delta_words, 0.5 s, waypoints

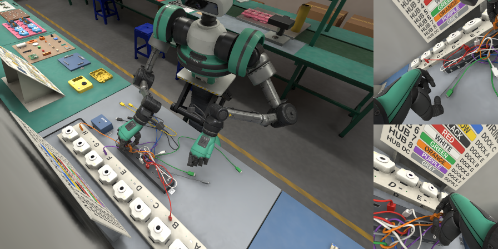R -204 723 498, -11 99 -10, -79 -15 -60, 0, tips 15 35 106, 19 54 111, 6 45 62, -10 43 56, -22 42 50. L 78 698 435, 1 100 -1, 51 0 86, 14, tips 17 -26 107, 17 -67 108, 6 -43 75, -10 -40 67, -21 -39 59. Base. Camera 796, 4 74 67, 100 -6 0

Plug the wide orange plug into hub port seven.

R right 12 down 7 near 10 tipaway 0 open 1t505521486i506476479m500500500r500500500l501499501 L right 1 away 1 open 1t500500500i500500500m500500500r500500500l500500500 B500500500
